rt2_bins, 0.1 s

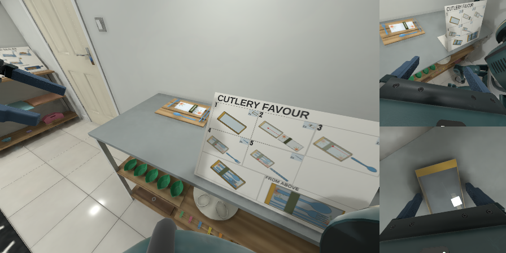R 270 -697 19, -16 -14 -98, -66 75 0, 107. L 376 219 320, 18 -78 -60, -98 -21 -2, 110. Base. Head -9 37. Camera 115 -14 425, 79 -13 -60, -16 -99 0

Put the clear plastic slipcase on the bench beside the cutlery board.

0 128 128 128 128 128 128 6 128 128 128 128 128 128 0 128 128 128 128 128
